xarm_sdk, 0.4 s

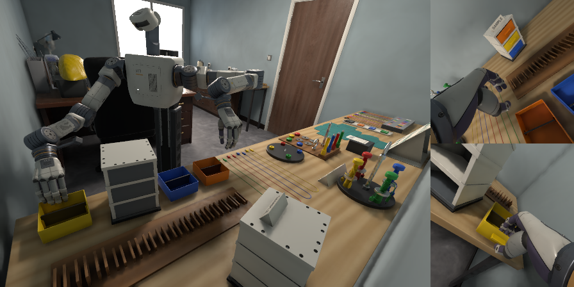R 725 5 820, 20 24 -95, 58 75 31, 27, tips 15 26 125, 21 68 125, 4 68 125, -12 70 122, -28 72 109. L 433 502 981, 4 2 -100, -73 -68 -4, 30, tips 15 -24 124, 23 -69 125, 6 -69 125, -10 -40 66, -21 -39 60. Base. Camera 1115 583 1314, -88 -16 -44, -22 97 8
right.set_servo_cartesian([725.4, 5.4, 820.2, 161.8, 0.4, 142.0])
right.set_gripper_position(240)
right.move_thumb(15.2, 25.8, 124.6)
right.move_index(20.7, 67.9, 125.5)
right.move_middle(4.1, 67.9, 125.3)
right.move_ring(-12.4, 69.9, 122.0)
right.move_little(-27.7, 72.0, 109.2)
left.set_servo_cartesian([433.4, 501.7, 981.0, -177.5, -0.8, -47.1])
left.set_gripper_position(268)
left.move_thumb(15.2, -24.1, 124.2)
left.move_index(23.4, -69.3, 125.3)
left.move_middle(6.3, -69.3, 125.0)
left.move_ring(-9.8, -40.0, 65.9)
left.move_little(-21.4, -39.3, 59.5)
base.move(0.0, 0.0, 0.0)

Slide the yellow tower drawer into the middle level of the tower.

right.set_servo_cartesian([725.5, 5.3, 820.4, 161.8, 0.4, 142.0])
right.set_gripper_position(14)
right.move_thumb(15.7, 40.2, 122.1)
right.move_index(20.8, 54.7, 123.9)
right.move_middle(4.0, 55.3, 123.8)
right.move_little(-27.7, 71.9, 109.1)
left.set_gripper_position(269)
left.move_thumb(15.3, -23.9, 124.2)
left.move_index(23.8, -70.0, 125.3)
left.move_ring(-9.8, -40.4, 65.7)
left.move_little(-21.3, -39.3, 58.9)
